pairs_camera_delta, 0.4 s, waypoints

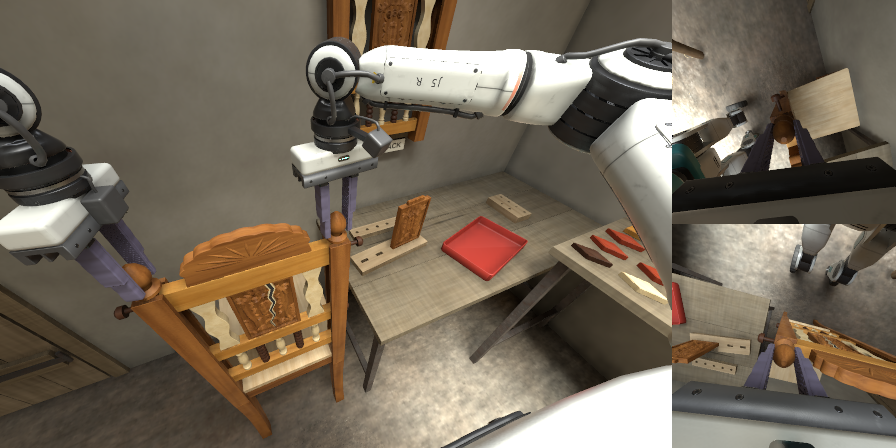R 1 4 472, 1 75 66, -88 32 -35, 35. L -305 87 378, 0 75 66, -19 -65 74, 36. Base. Head -20 41. Camera 696, 0 -75 -66

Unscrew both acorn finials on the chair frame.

R: rotation rx=+0.0 ry=-28.9 rz=-25.4 grip=-11 | L: rotation rx=+0.0 ry=-28.8 rz=-25.6 grip=-11 | base forward=+0 left=+0 turn_left=+0.0
